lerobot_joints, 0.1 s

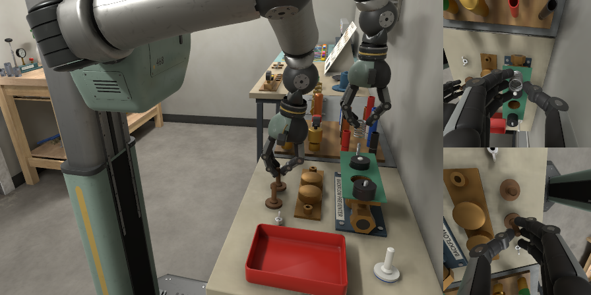R joints 103 7 -113 106 -64 16 9, 393 18 65, -18 1 -98, -98 0 18, 7, tips 0 -13 144, 23 5 145, 0 12 148, -23 7 145. L joints 118 17 -124 88 -66 28 -21, 582 114 171, -2 0 -100, 100 0 -2, 22, tips 0 18 145, 23 -14 145, 0 -22 147, -23 -13 145. Torso joints 764. Base. Camera 483 -725 468, -28 86 -42, 96 28 -5
{"right_j1.pos": 103.0, "right_j2.pos": 6.8, "right_j3.pos": -113.3, "right_j4.pos": 106.1, "right_j5.pos": -63.7, "right_j6.pos": 16.3, "right_j7.pos": 8.6, "right_grip.pos": 6, "right_thumb_x.pos": 0.0, "right_thumb_y.pos": -12.7, "right_thumb_z.pos": 144.4, "right_index_x.pos": 23.0, "right_index_y.pos": 4.5, "right_index_z.pos": 144.9, "right_middle_x.pos": 0.0, "right_middle_y.pos": 12.4, "right_middle_z.pos": 147.6, "right_ring_x.pos": -23.0, "right_ring_y.pos": 6.6, "right_ring_z.pos": 145.3, "left_j1.pos": 117.9, "left_j2.pos": 16.5, "left_j3.pos": -123.7, "left_j4.pos": 87.6, "left_j5.pos": -66.3, "left_j6.pos": 28.2, "left_j7.pos": -20.9, "left_grip.pos": 18, "left_thumb_x.pos": 0.0, "left_thumb_y.pos": 18.2, "left_thumb_z.pos": 144.8, "left_index_x.pos": 23.0, "left_index_y.pos": -14.3, "left_index_z.pos": 145.3, "left_middle_x.pos": 0.0, "left_middle_y.pos": -21.8, "left_middle_z.pos": 146.6, "left_ring_x.pos": -23.0, "left_ring_y.pos": -13.3, "left_ring_z.pos": 145.5, "t1.pos": 763.5, "forward.pos": 0.0, "left.pos": 0.0, "turn_left.pos": 0.0}

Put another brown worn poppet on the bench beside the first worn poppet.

{"right_j1.pos": 102.4, "right_j2.pos": 6.6, "right_j3.pos": -114.1, "right_j4.pos": 105.7, "right_j5.pos": -63.0, "right_j6.pos": 15.6, "right_j7.pos": 8.4, "right_grip.pos": 0, "right_thumb_x.pos": 0.0, "right_thumb_y.pos": -11.7, "right_thumb_z.pos": 143.5, "right_index_x.pos": 23.0, "right_index_y.pos": 5.5, "right_index_z.pos": 144.9, "right_middle_x.pos": 0.0, "right_middle_y.pos": 10.4, "right_middle_z.pos": 146.6, "right_ring_x.pos": -23.0, "right_ring_y.pos": 7.1, "right_ring_z.pos": 145.3, "left_j1.pos": 117.9, "left_j2.pos": 16.5, "left_j3.pos": -123.7, "left_j4.pos": 87.7, "left_j5.pos": -66.4, "left_j6.pos": 28.2, "left_j7.pos": -20.8, "left_grip.pos": 6, "left_thumb_x.pos": 0.0, "left_thumb_y.pos": 11.6, "left_thumb_z.pos": 142.7, "left_index_x.pos": 23.0, "left_index_y.pos": -15.0, "left_index_z.pos": 145.4, "left_middle_x.pos": 0.0, "left_middle_y.pos": -12.2, "left_middle_z.pos": 143.8, "left_ring_x.pos": -23.0, "left_ring_y.pos": -13.6, "left_ring_z.pos": 145.5, "t1.pos": 763.3, "forward.pos": 0.0, "left.pos": 0.0, "turn_left.pos": 0.0}
